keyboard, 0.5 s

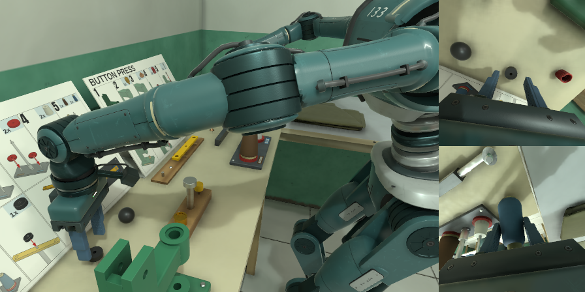R 151 360 1028, 39 89 -24, 52 0 85, 46. L -223 400 389, 1 100 0, -4 0 -100, 51. Base. Camera 445, 1 45 89, 100 -3 0

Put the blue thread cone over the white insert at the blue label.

R> a4 r67 s31 x3
